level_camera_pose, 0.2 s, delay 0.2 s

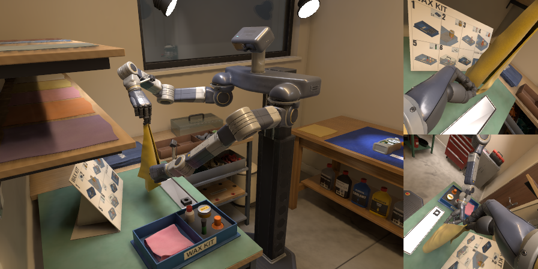R -253 379 1183, 0 100 1, 57 0 -82, 0, tips 15 44 125, 27 48 125, 5 49 125, -10 43 56, -22 41 51. L -208 605 1156, -7 50 86, 98 -12 15, 0, tips 15 -41 124, 22 -48 125, 7 -47 126, -10 -43 56, -22 -42 51. Base. Camera 1576, -1 35 94, 100 3 0
R437595546500600501557500418000t500500500i500500500m500500500r500500500l500500500 L448651539493550586598488515000t500500500i500500500m500500500r500500500l500500500 B500500500

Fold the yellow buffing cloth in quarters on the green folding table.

R437595546500600501558500418000t503530487i492487494m500487493l501499500 Lt503476489i497510496m497511493l501501500
